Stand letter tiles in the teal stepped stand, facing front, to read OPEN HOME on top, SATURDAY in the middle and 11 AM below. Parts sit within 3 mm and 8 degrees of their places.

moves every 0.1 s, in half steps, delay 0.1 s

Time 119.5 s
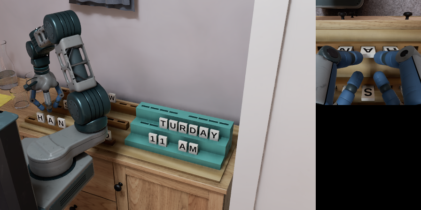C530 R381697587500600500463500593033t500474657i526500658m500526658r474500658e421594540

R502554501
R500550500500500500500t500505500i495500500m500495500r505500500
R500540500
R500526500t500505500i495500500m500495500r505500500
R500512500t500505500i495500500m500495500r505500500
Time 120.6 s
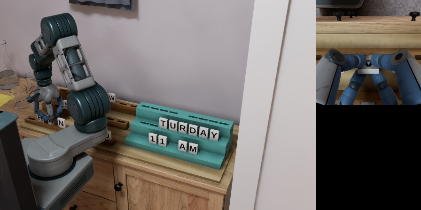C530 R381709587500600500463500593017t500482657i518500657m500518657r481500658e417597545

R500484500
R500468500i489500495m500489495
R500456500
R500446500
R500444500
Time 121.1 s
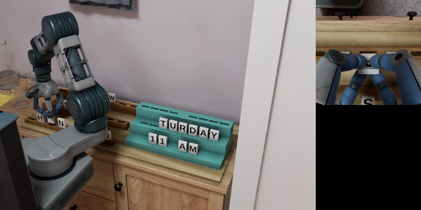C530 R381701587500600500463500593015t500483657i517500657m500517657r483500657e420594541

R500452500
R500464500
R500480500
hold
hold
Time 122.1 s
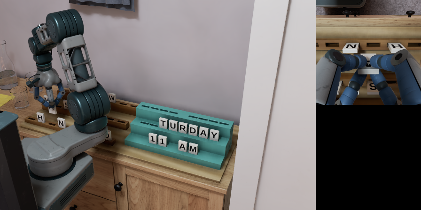C530 R387691586500600501463499593015t500483657i517500657m500517657r483500657e426591535

R589488481501500498500
R601484478
R606484477501500498500
R606484477501500498500
R607486478501500498500
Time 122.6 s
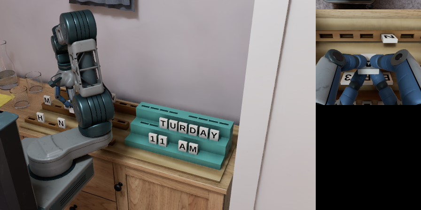C530 R413687580501600502463498593015t500483657i517500657m500517657r483500657e440588521

R607486478501500498500
R606486479
R606486477501500498500
R606486477
R607486478501502498500
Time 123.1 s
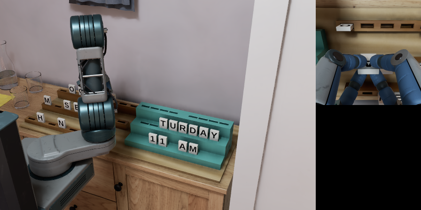C530 R442683574501600504463497593015t500483657i517500657m500517657r483500657e449587507

R606486479501502498500
R606486479502500497500
R606488477
R606490477e521502483
R604492478501500498500
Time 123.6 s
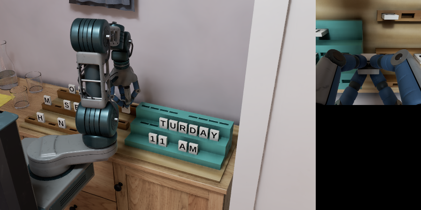C530 R470680568502600505463496593015t500483657i517500657m500517657r483500657e453587500

R599492479
R584496485502500497500
R568500488
R550502489
R532502492501502498500
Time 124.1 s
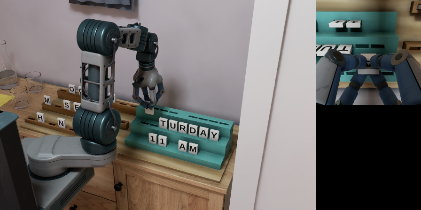C530 R491679564503600507463495593015t500483657i517500657m500517657r483500657e458588500

R514502498
R503500500501500498500
hold
hold
R500520500
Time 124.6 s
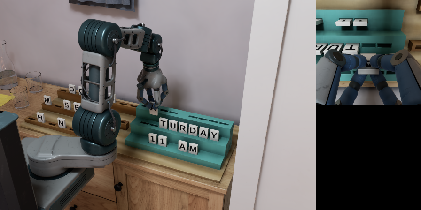C530 R493680563504600507463494593015t500483657i517500657m500517657r483500657e458588500

R497542500
R498550499i489499495r511499494
R500546500i489499495r511499494
R500536500i489499495r511499494
R500526500i489499495r511499495
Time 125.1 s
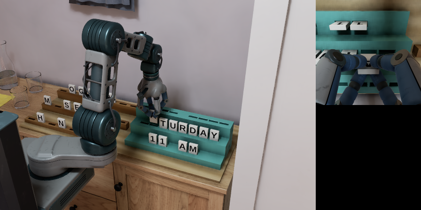C530 R493691564503600507463494593015t500483657i517500657m500517657r483500657e460589504

R498518499i489499495r511499495
R498516499i489499495r511499495
R500514500i489499495r511499495
R502512501i489499494r511499494
Ri489499494r511499494
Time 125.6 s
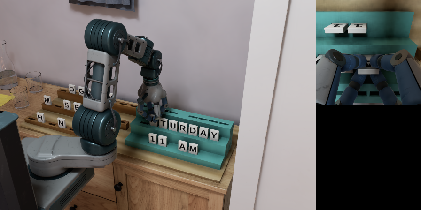C530 R493695563504600507463494593015t500483657i517500657m500517657r483500657e461590506

Ri489498494r511498494
Ri490498495r511498495
Ri490498495r511498495
Rt500505498i492499496m500492496r508499496
Rt500502500i497500499m500497499r503500499
Rt500499500i501500500m500501500r499500500
Rt500497500i503500500m500503500r497500500
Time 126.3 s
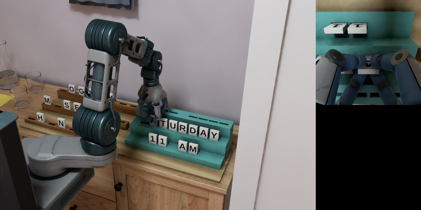C530 R493695563504600507463494593018t500482657i518500657m500519657r481500657e461590506

Rm500503500
hold
Ri501500500
hold
hold
Rt500499500i501500500m500501500r499500500
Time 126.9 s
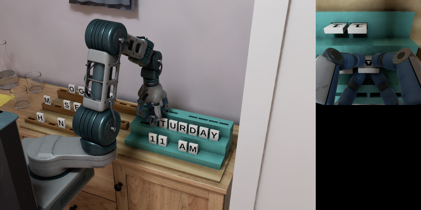C530 R493695563504600507463494593022t500480657i520500657m500521657r479500657e461590506

R498498499t500497500i503500500m500503500r497500500
R498494499t500496500i503500500
R498490499t500495500i505500500m500504500r496500500
R500484500
R500480500
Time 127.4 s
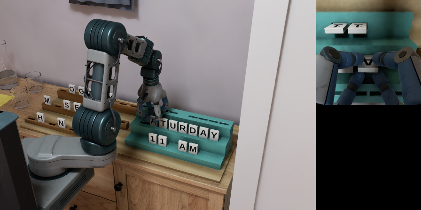C530 R492694563504600507463494593030t500475657i524500657m500524657r476500657e461590505

R495472503
R484470508499498502500
R460478522
R434488535499500502500
R415496542
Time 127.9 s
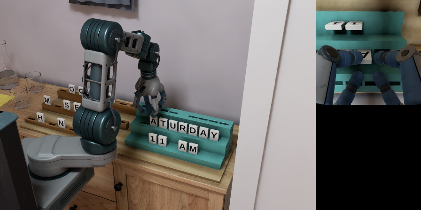C530 R487687566503600507462494592033t500474657i526500657m500526657r475500657e457588504

R406498548497500500500
R403498551
R403500551499500502500
R405502549498500503500
R405504549
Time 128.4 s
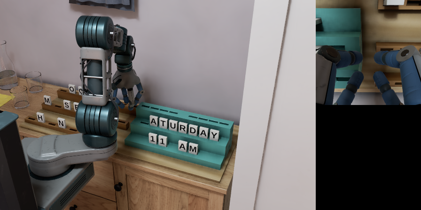C530 R462687579503600505463496593033t500474657i526500657m500526657r475500657e451588514

R402504550499500502500e478510547
R402502550
R406504548499500502500
R403506551
R403508551499500502500
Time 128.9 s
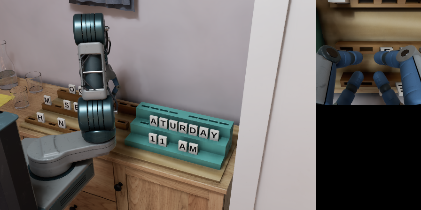C530 R436688592502600503463498593033t500474657i526500657m500526657r475500657e443591528

R403506548499500502500
R405506549
R405508549499500502500
R407510549
R411510547
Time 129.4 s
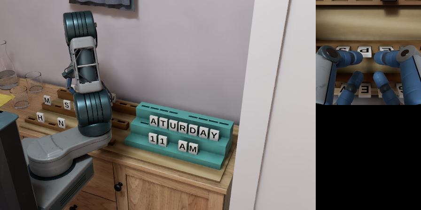C530 R410690605501600502463499593033t500474657i526500657m500526657r475500657e430595544

R423508539499500502500
R439508531
R457506522
R473504514
R487502507499500502500
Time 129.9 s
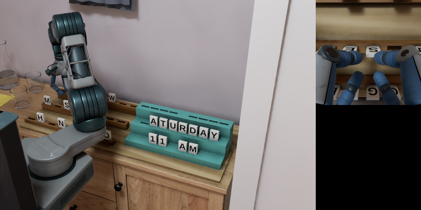C530 R393692614501600500463500593033t500474657i526500657m500526657r475500657e421599554

hold
hold
R501500498
hold
hold
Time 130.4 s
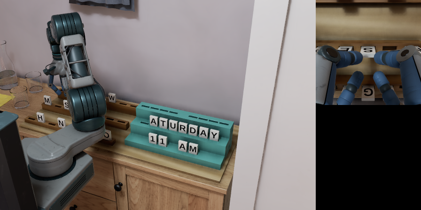C530 R392692614500600500463500593033t500474657i526500657m500526657r475500657e421599554

R501522498
R501544498
R500554500e497522513
R500550500t500504500i496500500m500495500r504500500
R502538501
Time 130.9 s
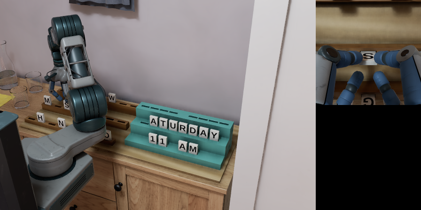C530 R392702614500600500463500593032t500474657i526500657m500525657r475500657e420603557

R500526500t500504500
R500512500t500504500i496500500m500495500r504500500
Rt500504500i496500500m500495500r504500500
R500500500t500504500i496500500m500495500
Rt500504500i496500500m500495500r504500500
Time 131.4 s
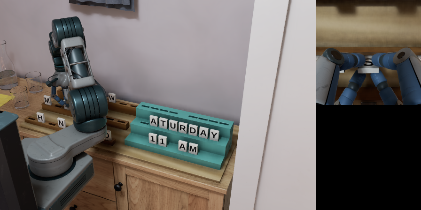C530 R392706614500600500463500593018t500481657i520500657m500518658r481500657e420604558

Rt500501500i499500500m500498499r501500500
Rt500503498i494500497m500494496r506500497
R500494500t500506497i490500495m500489494r510500495
R500484500t500507496i488500494m500488494r511500494
R500468500
R500456500i490500495
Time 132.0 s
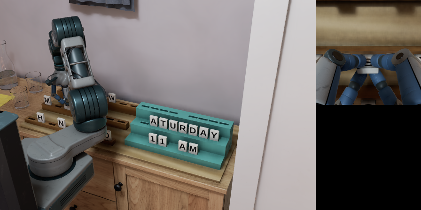C530 R392702614500600500463500593015t500482656i518500657m500516657r483500656e420603557

R500446500r509500496
R500444500
R501452498
R501464498500500500500
R500480500
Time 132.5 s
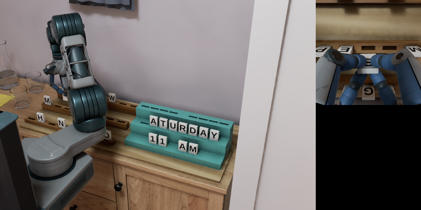C530 R392690614500600500463500593015t500482656i518500657m500516657r483500656e422599553

hold
hold
R500500500
R503498500
R516496492
R531494484501500498500
